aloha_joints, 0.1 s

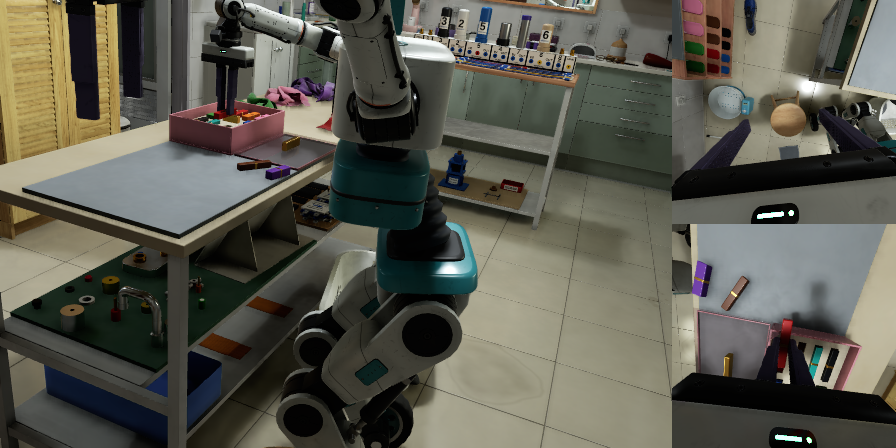R joints 93 64 -77 97 -87 105 -40, 458 -365 131, 0 0 -100, 96 -28 0, 16. L joints -13 132 22 74 129 -103 2, 406 472 325, 0 0 -100, 0 -100 0, 128. Torso joints 255. Base. Camera 76 1238 508, 3 -92 -38, -99 -8 10
[-0.230, 2.300, 0.382, 1.296, 2.247, -1.805, 0.039, 1.00, 1.619, 1.110, -1.349, 1.690, -1.516, 1.827, -0.698, 0.13, 0.255, 0.000, 0.000, 0.000]

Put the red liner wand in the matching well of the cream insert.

[-0.230, 2.300, 0.382, 1.297, 2.247, -1.805, 0.039, 1.00, 1.605, 1.185, -1.344, 1.677, -1.536, 1.825, -0.762, 0.10, 0.255, 0.000, 0.000, 0.000]
